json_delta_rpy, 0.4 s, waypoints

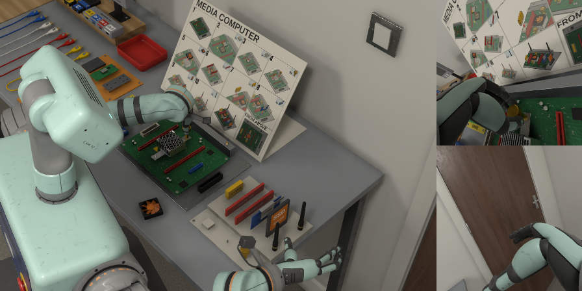R 439 -177 257, 72 60 -34, 67 -73 11, 81, tips 13 -10 103, 18 89 104, 3 90 105. L 458 414 64, 1 1 -100, -54 -84 -1, 16, tips 13 -23 104, 18 -52 105, 3 -52 105. Base. Camera -85 -733 1306, 34 61 -72, 88 -48 1

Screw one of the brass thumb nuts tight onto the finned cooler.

{"right": {"position": {"x": 0.3, "y": 0.3, "z": -0.2}}, "left": {"position": {"x": -0.8, "y": -1.2, "z": -1.5}, "rotation": {"roll": -0.5, "pitch": 0.3, "yaw": -54.7}, "grip": 0.02, "thumb": {"thumb_x": 0.5, "thumb_y": -10.4, "thumb_z": -2.7}, "index": {"index_x": -0.8, "index_y": 9.8, "index_z": -3.1}, "middle": {"middle_x": 0.3, "middle_y": 4.8, "middle_z": -1.7}}, "base": {"forward": -0.1, "left": 0.1, "turn_left": 0.0}}
